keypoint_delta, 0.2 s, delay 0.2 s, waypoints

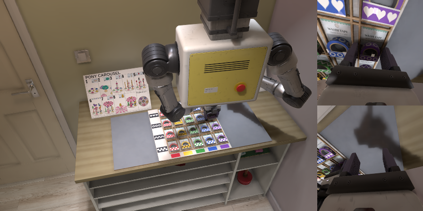R 452 1062 1210, 0 100 0, 99 0 -12, 60. L 277 1146 1128, 0 100 0, 98 0 18, 60. Base. Camera 1183, -3 68 73, 100 5 0

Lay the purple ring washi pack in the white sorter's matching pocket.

R500500501500500498500500499 L501489500502502499493500498 B500500500
